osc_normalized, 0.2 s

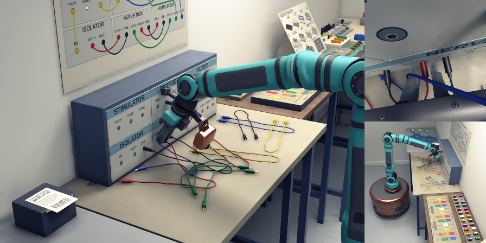R 727 110 67, 47 18 -87, 24 -97 -7, 22. Camera -421 1144 760, 66 -65 -38, -70 -71 -2

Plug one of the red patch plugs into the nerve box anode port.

[-0.046, -0.015, 0.049, 0.000, 0.000, 0.000, 0.60]
